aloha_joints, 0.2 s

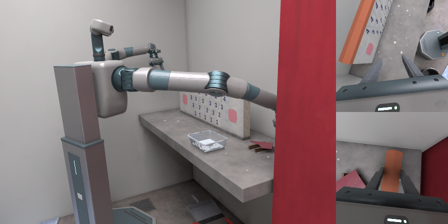R joints 88 76 -121 49 -66 42 -4, 553 -884 48, 36 -19 -91, -47 -88 0, 56. L joints 106 28 -102 51 -54 86 112, 777 207 339, -1 -41 -91, -100 1 0, 70. Torso joints 722. Base. Camera -785 -1245 592, 72 65 -25, 66 -75 -6
[1.852, 0.490, -1.784, 0.891, -0.938, 1.504, 1.954, 0.55, 1.539, 1.319, -2.104, 0.862, -1.150, 0.727, -0.075, 0.44, 0.722, 0.000, 0.000, 0.000]

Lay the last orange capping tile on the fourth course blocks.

[1.852, 0.492, -1.784, 0.893, -0.938, 1.503, 1.954, 0.55, 1.783, 1.399, -2.079, 0.972, -1.378, 0.923, 0.032, 0.36, 0.722, 0.000, 0.000, 0.000]
